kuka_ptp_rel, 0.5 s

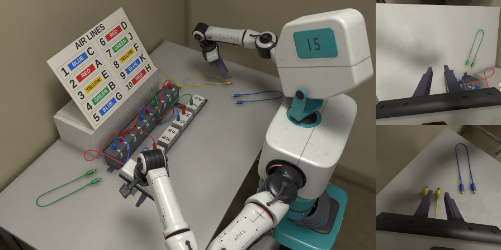R joints 97 30 -117 36 -81 106 -30, 519 -452 66, -41 -24 -88, -51 86 0, 36. L joints 103 80 -86 118 -93 88 -51, 449 375 157, 34 0 -94, 94 1 34, 36. Torso joints 305. Base. Camera -19 857 1173, 34 -60 -72, -87 -50 1

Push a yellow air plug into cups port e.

R: PTP_REL {A1 -4.19, A2 1.27, A3 0.26, A4 2.12, A5 -0.29, A6 -4.51, A7 1.99}
R: GRIP(23.2)
